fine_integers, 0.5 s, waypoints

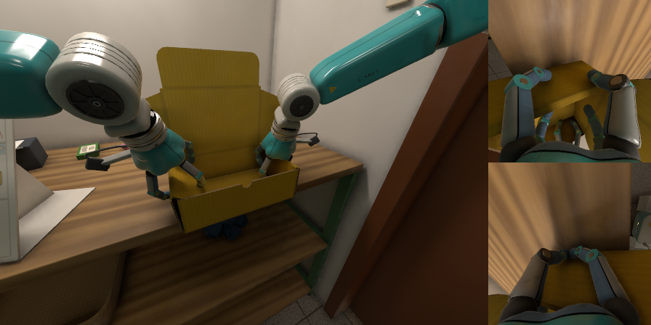R 533 -208 870, 36 2 -93, -57 80 -20, 25, tips 0 -7 122, 7 0 122, 0 31 121, -28 0 122. L 486 28 915, 47 -18 -86, 58 80 15, 78, tips 0 43 124, 43 0 123, 0 -49 123, -43 0 123. Base. Head -16 28. Camera 161 -24 1103, 85 -24 -46, -27 -96 0
53265,-20753,87009,-8894,26351,-1354,2467,0,-707,12160,746,0,12216,0,3100,12137,-2850,0,12237,48637,2817,91491,8523,24703,-160,7802,0,4289,12354,4330,0,12318,0,-4853,12328,-4256,0,12311,0,0,0,-2756,4845

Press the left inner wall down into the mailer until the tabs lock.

53308,-20857,85296,-8638,26250,-1445,2325,0,-594,12084,65,0,11918,0,3119,12157,-2081,0,12044,49224,3227,90204,8110,24468,346,6697,0,3789,12354,3805,0,12317,0,-4260,12319,-3757,0,12311,-7,0,0,-2762,4844
